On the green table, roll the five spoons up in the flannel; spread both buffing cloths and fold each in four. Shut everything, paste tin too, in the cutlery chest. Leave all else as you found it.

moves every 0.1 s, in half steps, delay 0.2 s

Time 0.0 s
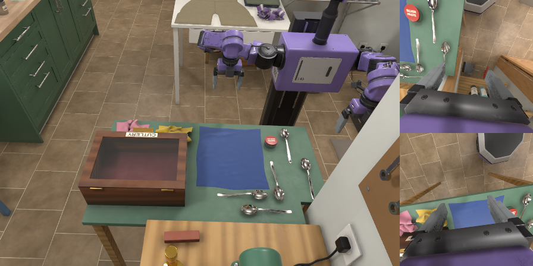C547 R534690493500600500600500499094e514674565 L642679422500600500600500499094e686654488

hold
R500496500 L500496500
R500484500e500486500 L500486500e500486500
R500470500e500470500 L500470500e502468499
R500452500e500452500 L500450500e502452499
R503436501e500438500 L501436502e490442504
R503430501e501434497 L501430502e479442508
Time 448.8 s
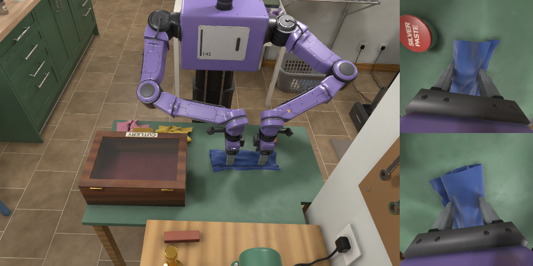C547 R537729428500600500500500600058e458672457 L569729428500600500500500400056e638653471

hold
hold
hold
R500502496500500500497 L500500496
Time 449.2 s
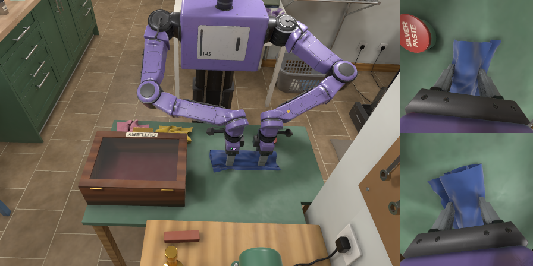C547 R537730428500600500500500600058e458672457 L569730428500600500500500400056e638654471

R500502488500500500495 L500500488501500502497
R500502481 L499500479501500502497
R500502474e508502502 L499500472501500502497
R500502469e510502501 L500500467
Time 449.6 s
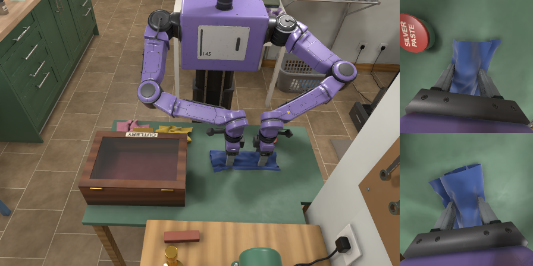C547 R537730427500600500500500600053e459672457 L569730427500600500500500400053e638654471

R499502465e512502500 L499500465
R499500465 L501500464
R501500464 L500500462
R501498464 L500500462
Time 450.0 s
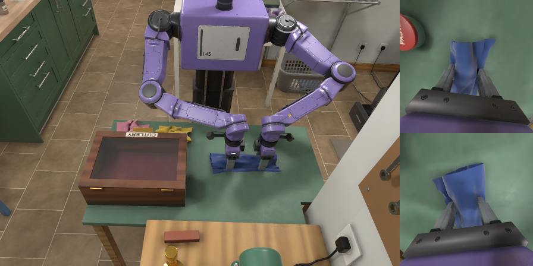C547 R537730422500600500500500600053e461672457 L569730422500600501500501400053e636654469

R498500463 L500500462
R498500463 L500500462e484506489
R499500465 L500500462e484506489
R501500464 L501500464e481510489
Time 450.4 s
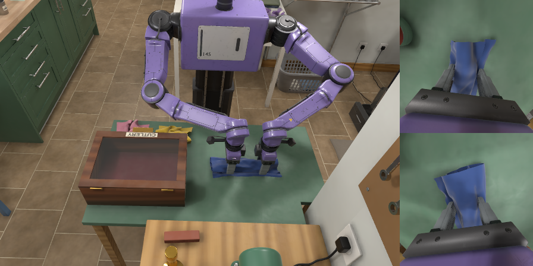C547 R537730416500600500500500600053e463671456 L569730416499600501500501400053e633654466

R501500464 L501500464
R500500462 L500500462
R500500462e521496499 L500500462
R497498462 L500500462
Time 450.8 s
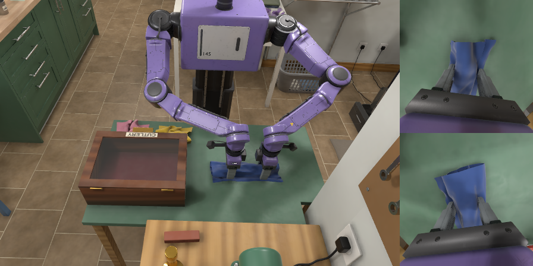C547 R537730410500600501500499600053e466669455 L570730410499600501500501400053e630655464

R498500463 L501500464
R499500465 L500500467
R501500468 L500500469
R501500476 L500500474
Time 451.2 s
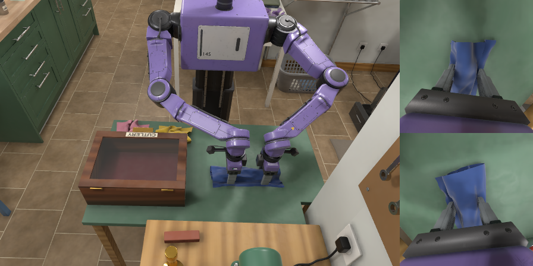C547 R536730404500600501500499600053e470668455 L570730404499600501500501400053e627655462

R499500479 L499500479
hold
R500498493
hold
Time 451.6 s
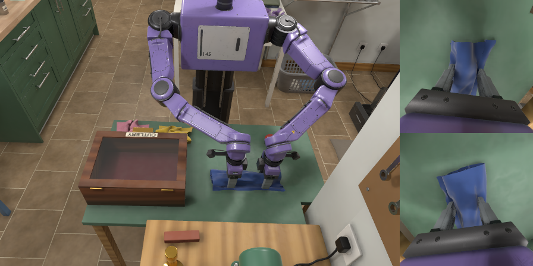C547 R537730401500600500500500600053e473666454 L569730401500600501500501400053e625655461

hold
hold
R500488500499500498513 L500488500499498498513
R499474503499500498515 L500474500499498498515
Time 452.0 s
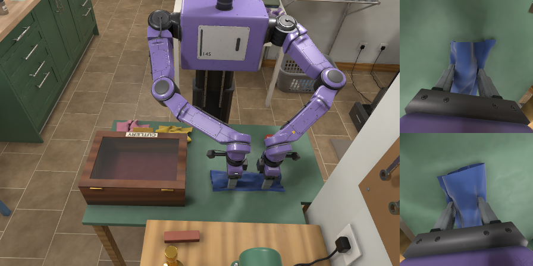C547 R537730400500600500500500600053e473666454 L569730401499600500500500400053e625655460

R497452507e482492495 L499452506e513482501
R496436512e477488493 L498434511e517476504
R491428520e469486492 L496426519
R486428526500500500493e461484491 L493426526500500500493
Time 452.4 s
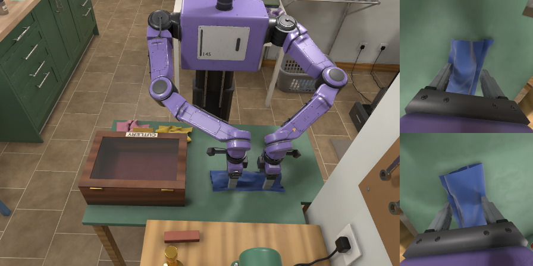C547 R536724401501600500500500600068e470665453 L569724401500600500500500400068e626653461

R480434536e452486492 L489436538
R472440546501500502495e443486496 L485444547500500500489
R464446556e437488498 L482452557
R458452565501500502494e430488502 L477456564500500500495
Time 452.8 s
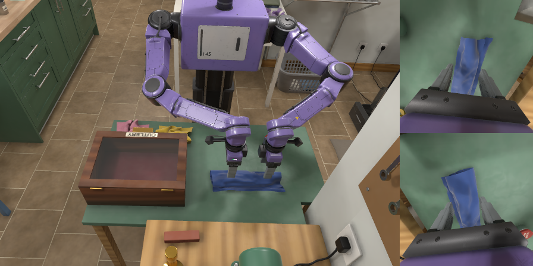C547 R534713406501600499500501600056e463663452 L568714406500600499500499400055e630648462

R455458571e425486505 L474462571
R451464576503500501495e424490511 L473468577502500499495
R451472579e426492514 L473476577
R449482580 L473482577
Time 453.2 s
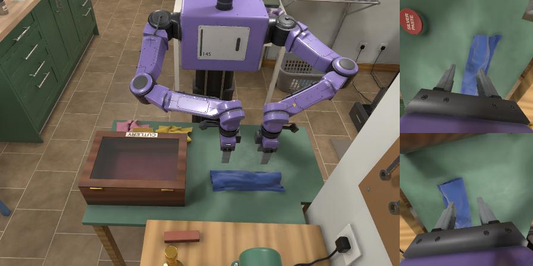C547 R527706416501600499500501600045e451661453 L564707416500600499500499400045e633645464

R450490577 L473490574
R451496576503500501496 L474496571502502499495
R452500573e438500525 L475500568
R453502575503500501497e442502528 L476500567
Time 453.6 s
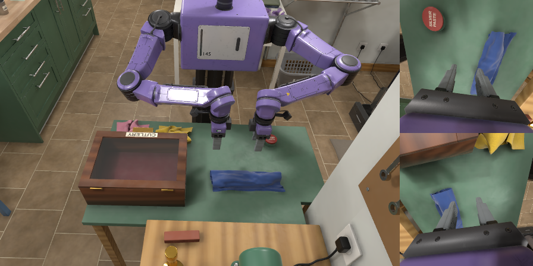C547 R519704428501600499500501600041e440660456 L560705428500600499500499400040e635643465

R453504575e443502529 L476500567501500502500
R453504575e444500531 L476500567501500502496
R451504576e443498534 L476500567
R451506576501500502497e443498537 L476500567
